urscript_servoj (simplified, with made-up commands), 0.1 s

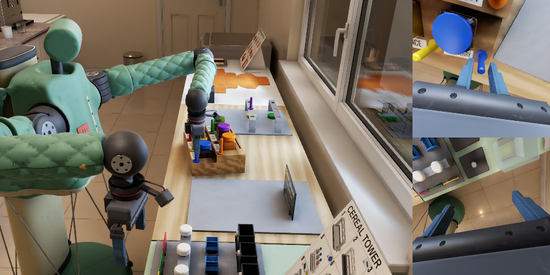R joints 15 110 -7 105 110 -92 12, 564 -686 292, 0 0 -100, 0 -100 0, 110. L joints 99 45 -95 131 96 -87 105, 552 100 115, 0 0 -100, 32 -95 0, 28. Torso joints 500. Base. Camera 825 -1337 860, -14 89 -43, 99 17 2
right: servoj([0.2532, 1.9126, -0.1236, 1.8387, 1.9252, -1.6114, 0.2123])
right: rq_move(0)
left: servoj([1.7352, 0.7824, -1.6645, 2.2935, 1.6689, -1.5106, 1.8332])
left: rq_move(189)
set_torso([0.500])
set_base([0.000, 0.000, 0.0000])

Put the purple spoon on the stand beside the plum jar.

left: servoj([1.7436, 0.7828, -1.6688, 2.2942, 1.6744, -1.5079, 1.8327])
set_base([0.000, 0.000, -0.0004])
